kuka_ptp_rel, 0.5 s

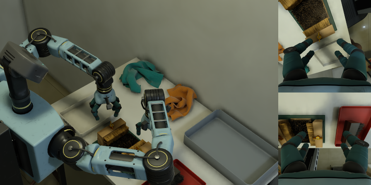R joints 116 71 -111 120 -81 89 -36, 409 -285 164, 0 0 -100, -12 -99 0, 92, tips 19 -54 131, 19 54 131, -19 54 131, -19 -54 131. L joints 102 8 -93 96 -79 87 -127, 386 -61 171, 1 0 -100, -82 57 -1, 59, tips 19 38 131, 19 -37 131, -19 -37 131, -19 37 131. Torso joints 638. Base. Camera -506 -957 1497, 56 45 -69, 65 -76 2

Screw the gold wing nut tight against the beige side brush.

R: PTP_REL {A1 -0.06, A2 0.06, A3 -0.04, A4 -0.16, A5 -0.02, A6 -0.05, A7 -0.21}
L: PTP_REL {A1 1.94, A2 4.88, A3 2.48, A4 7.85, A5 2.42, A6 1.68, A7 3.44}
L: GRIP(59.8)
